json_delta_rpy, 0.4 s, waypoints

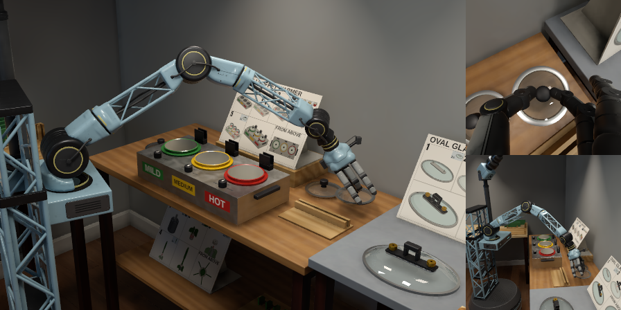R 1004 -289 98, 50 -19 -84, -29 -96 5, 23, tips 0 -25 175, 30 95 176, 0 21 177, -30 100 175. Base. Camera -287 -1910 1066, 41 82 -39, 90 -44 0

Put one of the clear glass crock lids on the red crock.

{"arm": {"position": {"x": -113.5, "y": 68.8, "z": 70.2}, "rotation": {"roll": 0.0, "pitch": 0.8, "yaw": 3.0}, "grip": 0.05, "thumb": {"thumb_x": 0.0, "thumb_y": 29.0, "thumb_z": -13.6}, "index": {"index_x": 0.0, "index_y": -0.2, "index_z": 0.1}, "middle": {"middle_x": 0.0, "middle_y": -43.7, "middle_z": -25.0}, "ring": {"ring_x": 0.0, "ring_y": -0.4, "ring_z": 0.2}}, "base": {"forward": 0.3, "left": 0.0, "turn_left": 0.0}}
